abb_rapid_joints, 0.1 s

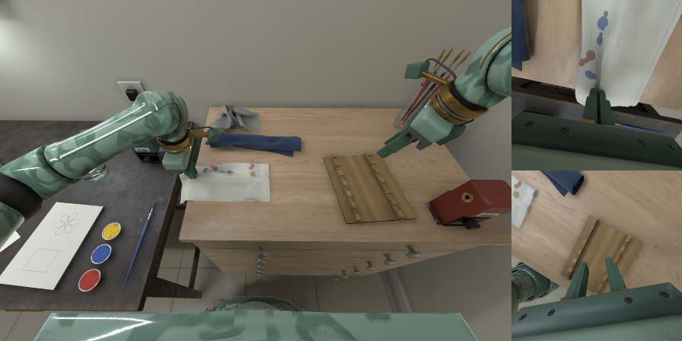R joints 85 71 -66 121 122 -103 36, 460 -297 963, 17 19 -97, 71 -71 -1, 30. L joints 67 39 -63 109 111 -127 16, 473 178 839, 1 0 -100, -100 1 -1, 2. Torso joints 258. Base. Head 0 55. Camera 173 0 1281, 57 0 -82, 0 -100 0
T_ROB_R: MoveAbsJ [84.9,71.2,-65.5,120.6,122.2,-103.3,35.7], vmax, fine, tool0;
T_ROB_R: g_MoveTo 30.0;
T_ROB_L: MoveAbsJ [67.1,38.5,-63.1,108.9,110.8,-126.8,16.0], vmax, fine, tool0;
T_ROB_L: g_MoveTo 2.1;
Set_torso [257.7];
Set_base [0.0,0.0,0.0];
Set_head [0.0,54.9];

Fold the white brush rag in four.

T_ROB_L: MoveAbsJ [66.8,38.0,-63.3,108.6,110.2,-126.5,15.9], vmax, fine, tool0;
T_ROB_L: g_MoveTo 3.0;
Set_base [0.0,-0.2,0.0];
